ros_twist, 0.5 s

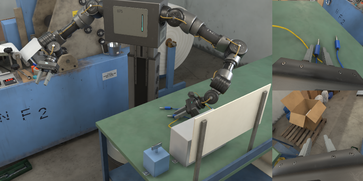R 589 -332 169, 80 4 -59, 4 -100 0, 42. L 412 378 17, 25 -77 -58, -95 -31 0, 28. Base. Camera 1649 626 912, -80 -31 -51, -36 93 0

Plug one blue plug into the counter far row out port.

right_twist: {linear: {x: 0.000, y: 0.000, z: 0.000}, angular: {x: 0.00, y: 0.00, z: 0.00}}
right_gripper: {position: 0.042}
left_twist: {linear: {x: 0.003, y: -0.001, z: 0.010}, angular: {x: 0.00, y: 0.00, z: 0.02}}
left_gripper: {position: 0.000}
cmd_vel: {linear: {x: 0.000, y: 0.000}, angular: {z: 0.000}}
